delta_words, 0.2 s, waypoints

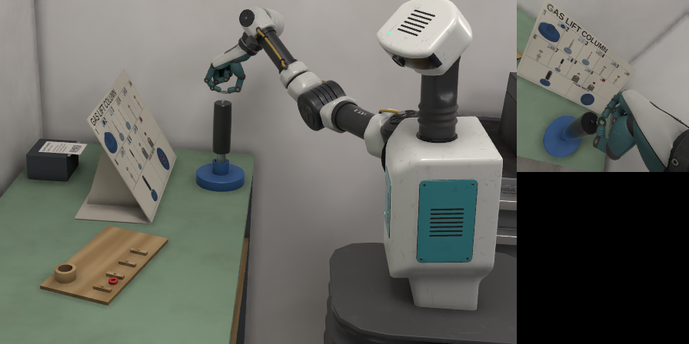R -59 639 1944, 0 100 0, -98 0 20, 8, tips 18 31 107, 18 62 108, 6 45 62, -10 43 55, -22 42 51. Base. Camera 1692, 2 41 91, 100 -5 0

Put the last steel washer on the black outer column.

R left 2 down 8 near 7 close 8t500505497i501494497m500499501r500500500l500500500 B500500500
